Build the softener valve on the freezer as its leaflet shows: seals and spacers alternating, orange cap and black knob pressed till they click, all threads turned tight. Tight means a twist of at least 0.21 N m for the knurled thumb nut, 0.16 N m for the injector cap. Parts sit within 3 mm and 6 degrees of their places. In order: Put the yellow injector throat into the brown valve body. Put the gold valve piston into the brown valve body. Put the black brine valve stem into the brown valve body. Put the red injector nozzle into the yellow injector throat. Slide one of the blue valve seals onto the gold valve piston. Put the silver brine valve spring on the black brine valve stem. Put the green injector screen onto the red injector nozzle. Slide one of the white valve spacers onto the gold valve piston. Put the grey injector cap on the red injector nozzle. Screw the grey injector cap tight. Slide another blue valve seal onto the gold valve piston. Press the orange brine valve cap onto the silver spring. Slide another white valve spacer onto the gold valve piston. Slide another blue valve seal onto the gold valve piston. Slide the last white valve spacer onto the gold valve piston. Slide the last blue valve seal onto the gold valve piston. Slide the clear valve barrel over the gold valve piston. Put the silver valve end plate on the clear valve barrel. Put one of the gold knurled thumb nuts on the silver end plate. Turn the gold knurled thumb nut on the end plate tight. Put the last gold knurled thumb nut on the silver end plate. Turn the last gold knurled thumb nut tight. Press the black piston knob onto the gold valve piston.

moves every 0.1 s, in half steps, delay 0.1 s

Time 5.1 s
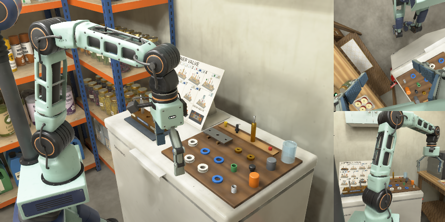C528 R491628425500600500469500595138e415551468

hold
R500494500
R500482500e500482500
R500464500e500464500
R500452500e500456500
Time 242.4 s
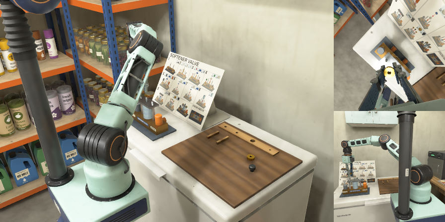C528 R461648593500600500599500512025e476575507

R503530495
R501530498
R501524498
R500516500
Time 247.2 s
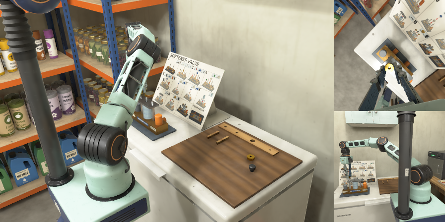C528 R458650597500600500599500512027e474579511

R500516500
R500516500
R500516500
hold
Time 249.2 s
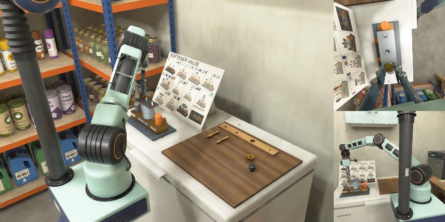C528 R458655598500600501421500438027e464574511

R500504497498608499500
R500504497498608499500
R500504497499608502500
R500504497500608500500
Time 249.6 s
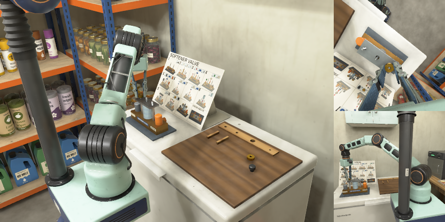C528 R458655598500600500401500515027e460573511

R500504497498610499500
R500504497497608500500
R500504497497608500500
R500504497498606499500
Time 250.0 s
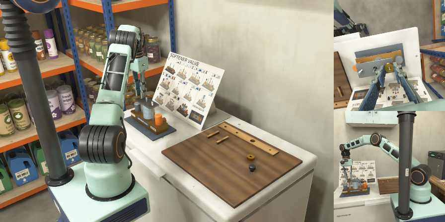C528 R458655598500600501444499583027e456572511

R498504499498608499500
R498504499498608499500
R498502499498608499500e487500501
R498502499500608500500
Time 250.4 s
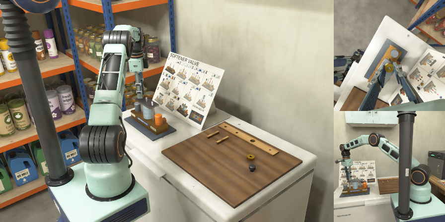C528 R459655597500600500522500597027e452571511

R498502499500608500500
R498502499500606500500
R498502499500602500500
R500502500498576499500
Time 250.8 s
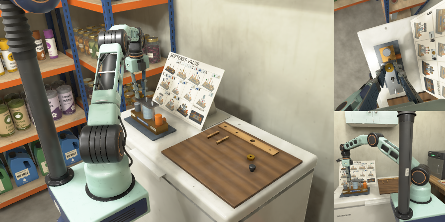C528 R458655597500600501587500550027e449571511

R500502500497548500500
R500502500500536500500
R500502500500532500500
R501504498500532500500e467508506
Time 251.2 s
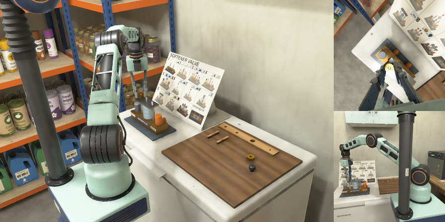C528 R458655597500600500600500507027e446571511

R501506498500532500500e437518509
R500504500498524499500e444522509
R500502500
hold
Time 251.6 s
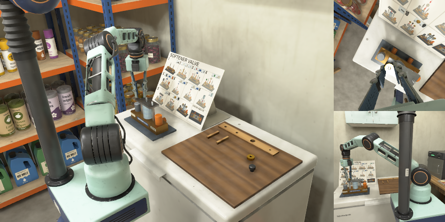C528 R458655597499600500599501484027e437574513

R500502500501500498500
hold
hold
R500502500498500499510
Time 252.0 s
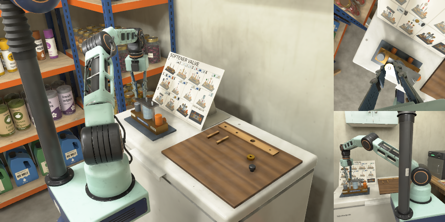C528 R458655597500600501599500483027e436574513

hold
hold
hold
hold
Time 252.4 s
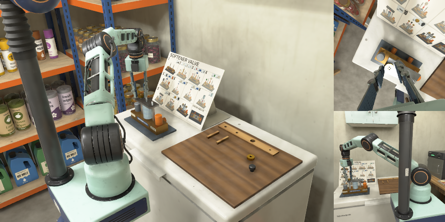C528 R458655597500600500599500483037e436574513

R500500500500470500500
R500500500500426500500
R500500500502402501500
R500500500500396503500
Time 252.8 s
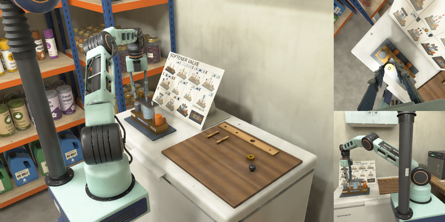C528 R458655597500600500598500520037e437574513

R500500500500392500500
R502500501500392500500
R500500500500392500500
R501500498500394500500
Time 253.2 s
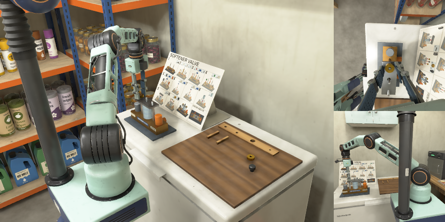C528 R458655597500600500553500585037e442572512

R500500500500394500500
R500498500499392502500
R500500500499394502500
R500500500500394500500
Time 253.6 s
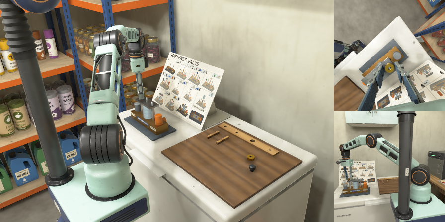C528 R458655597500600500473500596037e446571512

R500500500500392500500e511500498
R500500500500394500500
R500502500500394500500
R500500500499394502500
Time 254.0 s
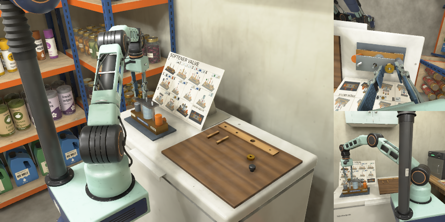C528 R458655597501600500412500547037e449571511

R500500500499392502500
R500500500500392500500
R500500500502392501500
R500500500502392501500
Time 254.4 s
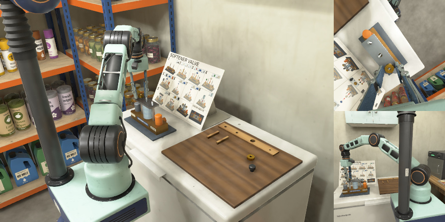C528 R458655597500600500406500466037e453571511

R500500500500396500500
R500500500500392500500
R500500500500392500500
R501500498500394500500
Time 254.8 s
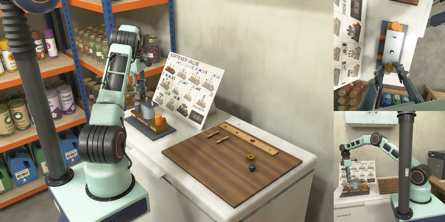C528 R458655597500600500460500408037e457572511

R500500500500394500500
R500500500500394500500
R499500502500392500500
R500500500500392500500
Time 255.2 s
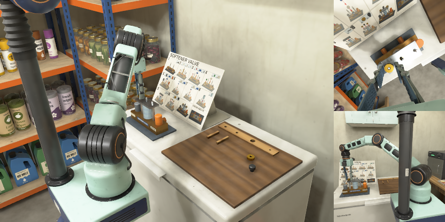C528 R458655597500600500539500408037e461573511

R500500500500392500500
R500500500500394500500
R500500500500414500500
R502500501502446501500
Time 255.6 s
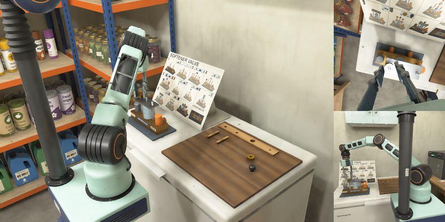C528 R458655597501600500593499464037e465574511

R500500500500464503500
R500500500500468500500
R500502500500470500500
R498502499500470500500e513508502
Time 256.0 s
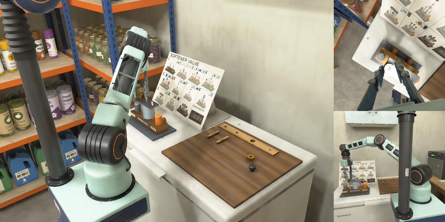C528 R458655597500600500600500494037e467575511

R498502499500470500500e541528505
R500500500500480500500e541532505
R504498501
R500498500500498500500
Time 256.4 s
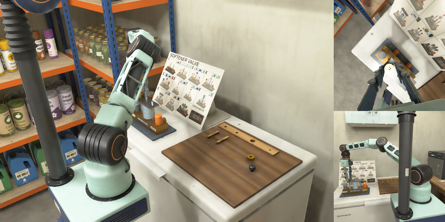C528 R458656597500600500599500511037e473579511

hold
R500500500500500500463
R500500500
hold
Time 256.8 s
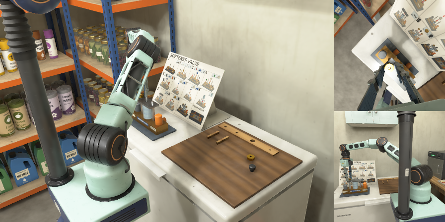C528 R458655597500600500599500512033e473580511

hold
hold
hold
R500500500500502500500
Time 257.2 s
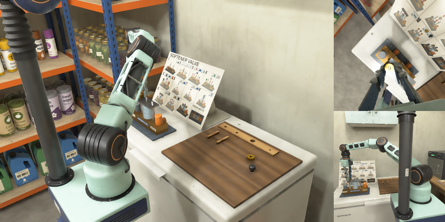C528 R458655597500600500599500512028e473580511

R500500500500534500500
R500500500500576500500
R500500500500600500500
R500500500500608500500
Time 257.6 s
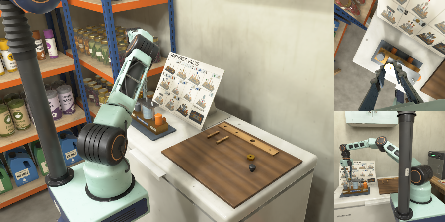C528 R458655597500600500597500474028e472579511

R500500500500608500500
R500500500500606500500
R500500500498608499500
R500500500498608499500e489498502
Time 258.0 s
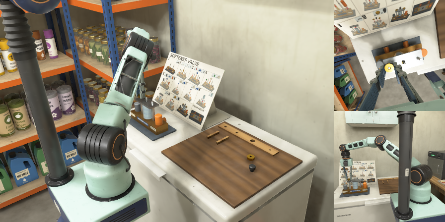C528 R458655597500600500547500412028e469576511

R501500498500606500500
R501500498500608500500
R501502498498608499500
R501502498498606499500
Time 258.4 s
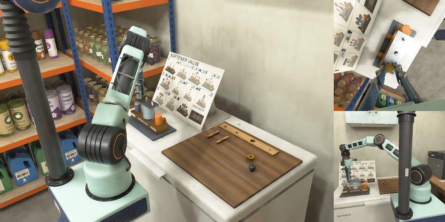C528 R458655598500600501468501405028e466575510

R501502498498608499500
R501502498498608499500
R500502497497608500500
R500502497497608500500
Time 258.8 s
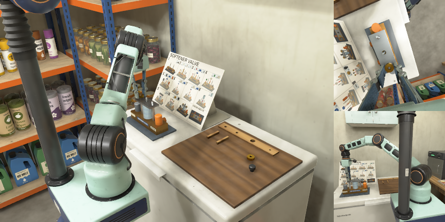C528 R458655598500600501409500460028e462573511

R500502497498606499500
R500502497498608499500
R500502497500608500500
R498502496500608500500
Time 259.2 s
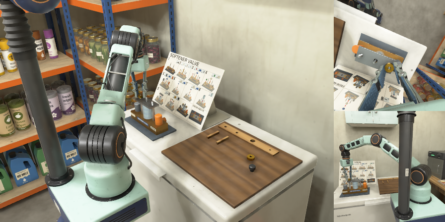C528 R458655598500600500408500539028e458572511

R498502496497608500500
R498502496497606500500
R497502498500606500500
R497502498498606499500
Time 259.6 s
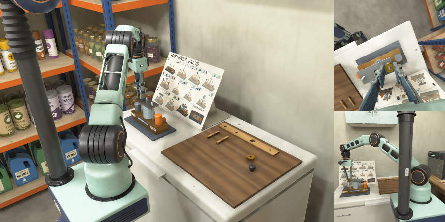C528 R459655598500600500466500594028e454571511

R497502498498608499500
R497502498500606500500
R497502498500606500500
R498502499500608500500
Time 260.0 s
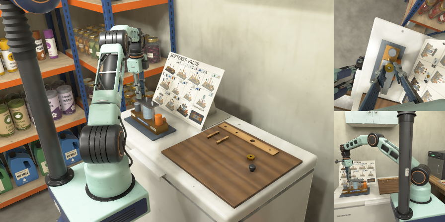C528 R459655597500600501546500589028e450571511

R497502500498608499500
R497502500498606499500
R497502500500584500500
R497502500500554500500
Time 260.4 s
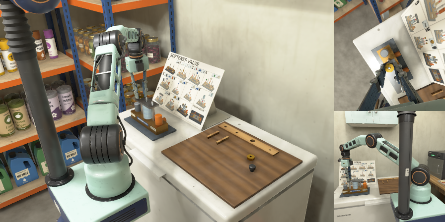C528 R458655597500600500596500530028e446572512

R499502502500538500500
R500502500500534500500
R500502500500534500500
R501504498500534500500e458512507
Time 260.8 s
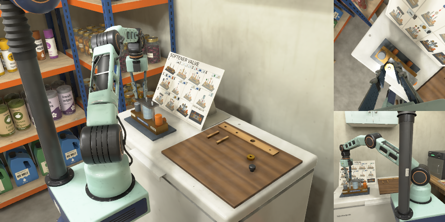C528 R458655597500600500600500499028e444572512

R500502500500526500500e443520508
hold
hold
hold
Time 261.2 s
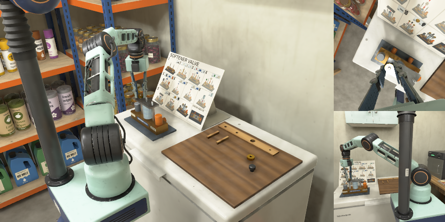C528 R458655597499600500599501484028e437574513

hold
R500502500500502500510
R500502500500502500509
hold
hold
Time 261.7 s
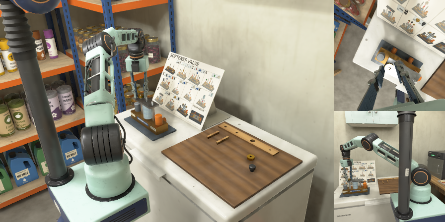C528 R458656597499600500599501483037e437574513

R500498500500494497500
R500498500500458500500
R500500500500416500500
R502500501500398500500
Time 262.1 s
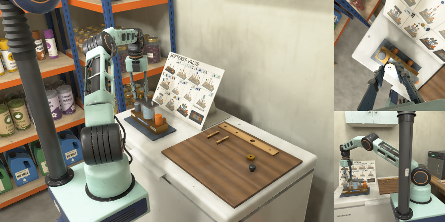C528 R458656597500600500600500506037e437574513

R499500502500394500500
R500500500500394500500
R500500500500392500500
R500500500500392503500
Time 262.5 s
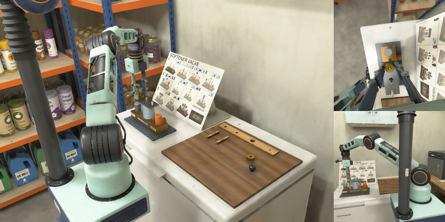C528 R458656597500600500564500577037e441573512

R500500500499394502500
R501498498500392500500
R498498499500392500500
R500500500500394500500e513498499
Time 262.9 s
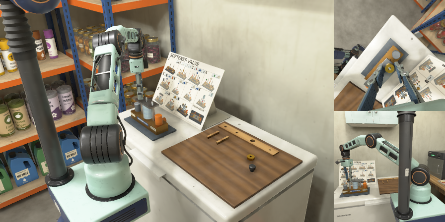C528 R458655597500600500488500599037e445572512

R502502501499392502500
R500502500499394502500
R500500500500394500500
R500498500502394501500
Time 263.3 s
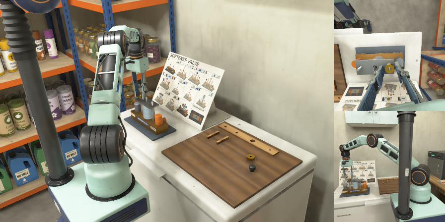C528 R458656597500600500419500559037e449572511

R500500500499392502500
R502500501500394500500
R500500500500394500500
R498498499500394500500
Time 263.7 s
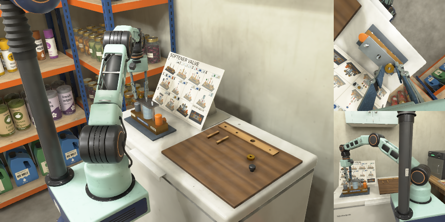C528 R458656597500600500402500481037e453572511

R500502500500394500500
R500502500500394500500
R500500500499392502500
R500500500499394502500
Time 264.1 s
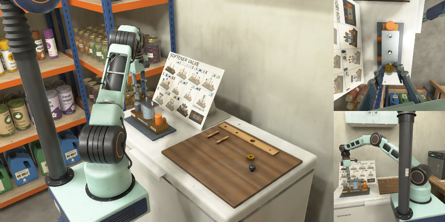C528 R458656597500600500447500415037e457572511

R500500500502394501500
R500500500502392501500
R500498500500392500500
R500500500500394500500
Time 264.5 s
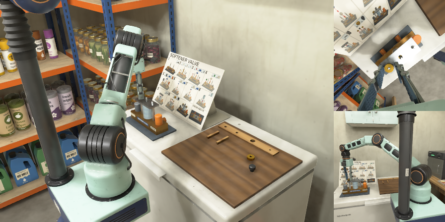C528 R458655597500600500526500403037e461573511

R500500500500394500500
R500500500500392500500
R499500502502396501500
R500500500502422501500
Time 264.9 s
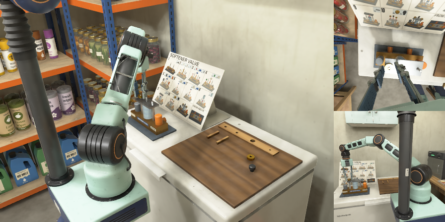C528 R458655597500600500588500453037e465574511

R501500498500452500500
R500502500500466500500
R499502502499470502500
R500500500500470500500
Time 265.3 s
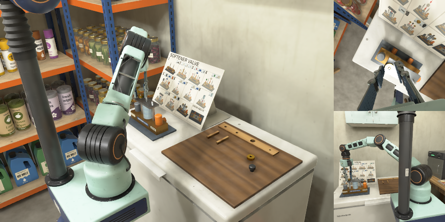C528 R458656597500600500599500489037e467575510

R498502499500470500500e519512501
R498500499500472500500e542530503
R503500500500484500500e537528504
hold
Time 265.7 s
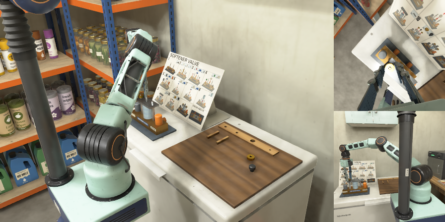C528 R458656597500600500599500511037e472579511

hold
R499498502500500500500
hold
R500500500
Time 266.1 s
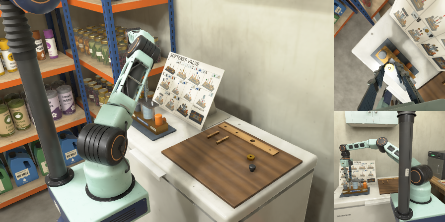C528 R458655597500600500599500511037e473580511

R500502500500500500463
hold
R500500500
hold
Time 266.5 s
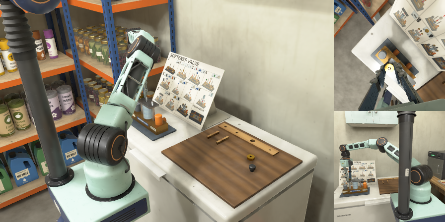C528 R458656597500600500599500511027e473580511

hold
hold
R500500500500508500500
R500500500500546500500
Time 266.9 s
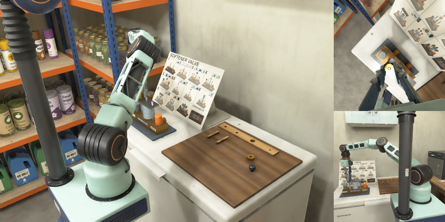C528 R458656597500600500599500511027e473580511

R500500500500586500500
R500500500500602500500
R500500500500606500500
R500500500500606500500
